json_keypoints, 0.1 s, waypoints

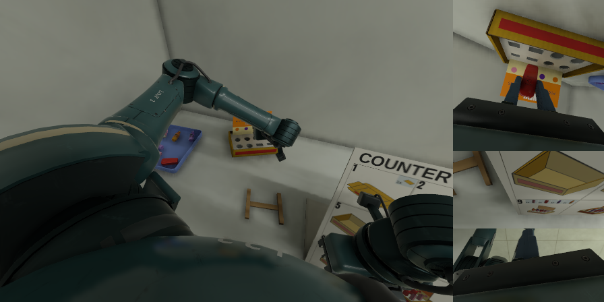R 269 -68 91, 0 0 -100, 54 -84 0, 0. L 554 281 102, 56 61 -56, -75 67 -3, 30. Base. Head 42 44. Camera 91 55 462, 54 48 -69, 67 -74 0
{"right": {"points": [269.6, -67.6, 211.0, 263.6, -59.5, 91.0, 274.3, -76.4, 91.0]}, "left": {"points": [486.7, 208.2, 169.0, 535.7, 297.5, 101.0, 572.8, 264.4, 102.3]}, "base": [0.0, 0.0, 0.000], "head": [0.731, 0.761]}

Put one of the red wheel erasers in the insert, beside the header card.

{"right": {"points": [269.4, -66.8, 211.0, 263.5, -59.5, 90.9, 274.4, -76.5, 91.0]}, "left": {"points": [524.6, 236.5, 168.5, 565.5, 316.6, 86.7, 593.7, 290.8, 84.5]}, "base": [-0.1, -0.1, -0.001], "head": [0.729, 0.762]}
